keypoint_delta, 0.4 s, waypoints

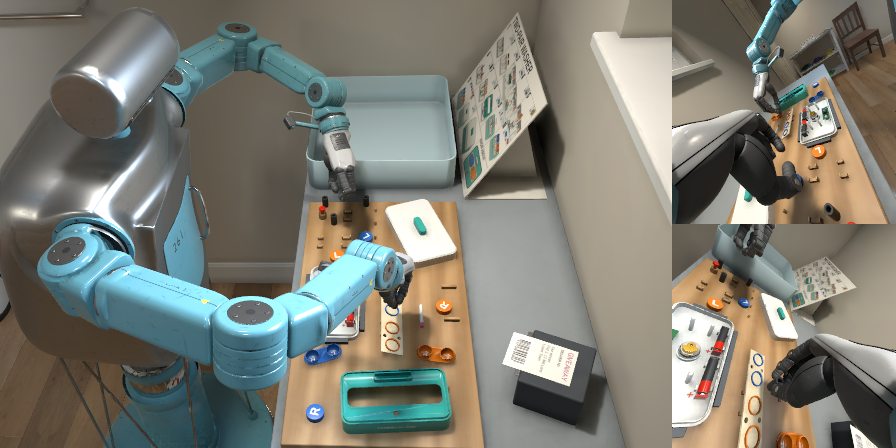R 59 965 832, 1 100 0, 55 0 84, 0, tips 15 39 124, 25 59 126, 6 51 124. L -39 938 1093, -2 97 -25, -37 22 90, 10, tips 18 -29 106, 18 -64 108, 7 -44 74. Base. Camera 1067, -3 68 73, 100 5 0

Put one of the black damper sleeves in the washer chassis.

R386502517500499502496500494t503516494i497487495m500496498 L500500500498500504502498496t500500500i500501500m500500499 B500500500
